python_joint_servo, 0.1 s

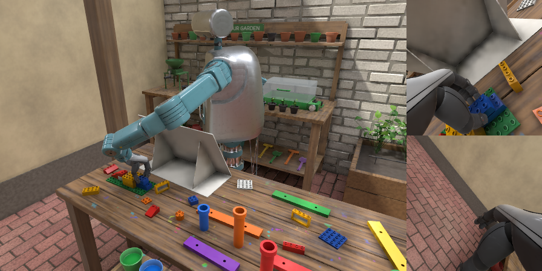R joints -49 19 92 120 86 -84 -28, 97 -581 217, 0 0 -100, 97 -26 0, 96, tips 15 -12 123, 21 106 124, 4 106 125. L joints 72 64 -94 77 122 -75 -118, 386 381 48, 0 0 -100, 47 88 0, 25, tips 15 -26 124, 24 -66 125, 6 -66 125. Torso joints 292. Base. Camera 34 1312 654, 8 -91 -40, -100 -8 -2
right.servo_j([-0.857, 0.326, 1.605, 2.103, 1.503, -1.458, -0.494])
right.gripper.move(0.096)
right.move_thumb(0.015, -0.012, 0.123)
right.move_index(0.021, 0.106, 0.124)
right.move_middle(0.004, 0.106, 0.125)
left.servo_j([1.258, 1.124, -1.645, 1.349, 2.127, -1.304, -2.061])
left.gripper.move(0.025)
left.move_thumb(0.015, -0.026, 0.124)
left.move_index(0.024, -0.066, 0.125)
left.move_middle(0.006, -0.066, 0.125)
torso.move(0.292)
base.move(0.000, 0.000, 0.000)

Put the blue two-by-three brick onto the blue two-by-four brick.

right.servo_j([-0.857, 0.328, 1.605, 2.108, 1.501, -1.458, -0.487])
left.servo_j([1.234, 1.098, -1.646, 1.305, 2.131, -1.295, -2.089])
left.gripper.move(0.010)
left.move_thumb(0.019, -0.063, 0.108)
left.move_index(0.021, -0.047, 0.118)
left.move_middle(0.005, -0.047, 0.117)
